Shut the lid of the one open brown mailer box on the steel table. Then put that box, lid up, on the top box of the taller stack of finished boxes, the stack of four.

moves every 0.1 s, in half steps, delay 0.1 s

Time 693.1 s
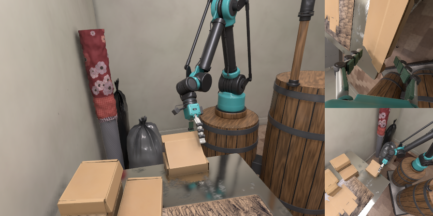C522 R530618436511584446479555581092

R495524517533494507500
R497516512533494507500
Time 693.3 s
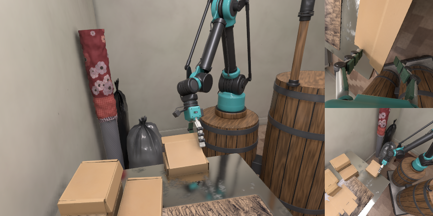C522 R529622438509590457476544587092

R498508506533494509496
R500500500533494509500
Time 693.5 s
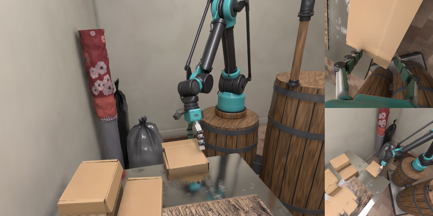C522 R529624440508595469473531591092

R501496498531494508500
R500494500519496505500
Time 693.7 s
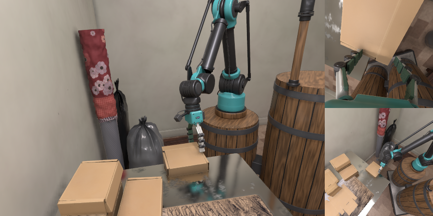C522 R528625440505598482470519594092

hold
hold
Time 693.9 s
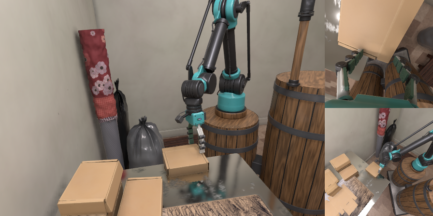C522 R528624439503599490468511594089

hold
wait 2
R501500496502492501490
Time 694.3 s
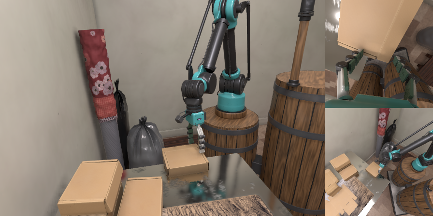C522 R528624439503599490468510594089

R500498492500486500487
R502502494487490494500
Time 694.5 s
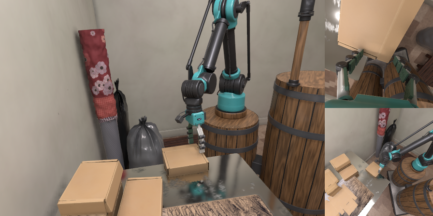C522 R528624439503600491466510594089

R501508502474494489485
R501512504470496488500
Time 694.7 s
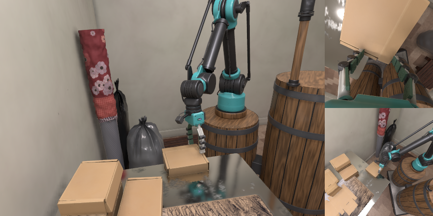C522 R528624438506599487462514591081

R499514502472498488490
R500512500472496488500
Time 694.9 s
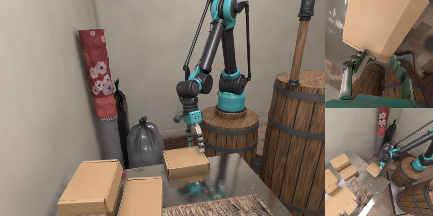C522 R528624439511596475462527588074

R500510500472496488490
R501510498476494490500
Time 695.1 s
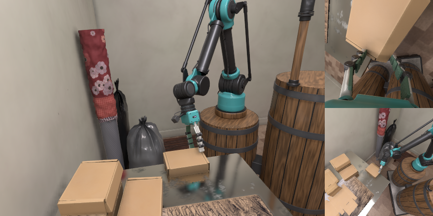C522 R528625438516592464462540584070

R501510498480492489490
R501506496484490492500
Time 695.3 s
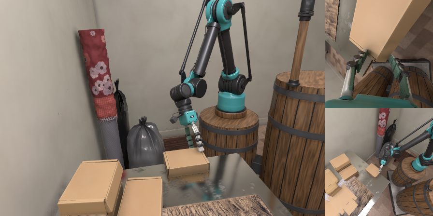C522 R528626438522586454463551578064

R501504496485490494490
R499502496487484493500
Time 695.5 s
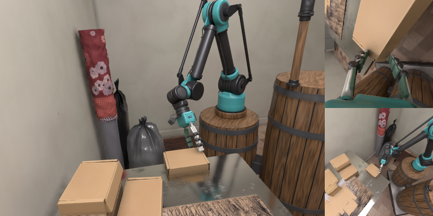C522 R528626438527581448463559572060

R497502495489480493500
R497502495495486497494
